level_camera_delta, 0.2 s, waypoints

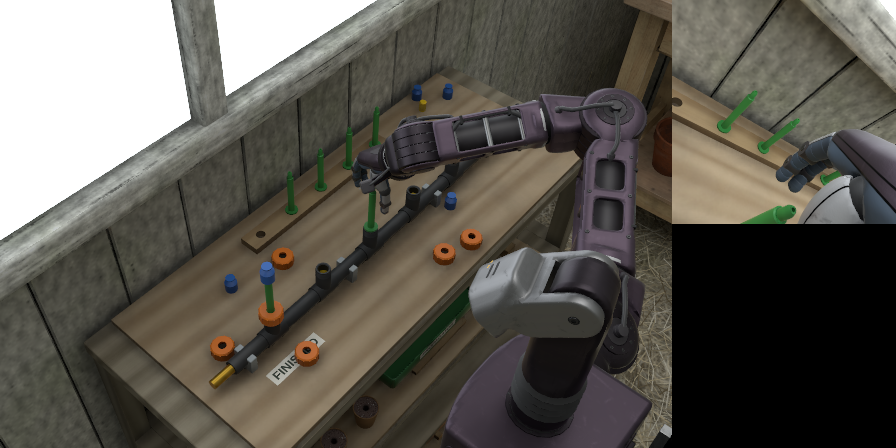R 65 913 898, 3 100 2, -48 0 88, 61, tips 12 3 104, 20 76 105, 5 76 105, -8 34 55, -18 33 50. Base. Camera 1960, 0 74 67, 100 -1 0

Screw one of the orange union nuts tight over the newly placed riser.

R498484499500500500501t500500500i500500500m501500500r500500499l500500499 B500500500
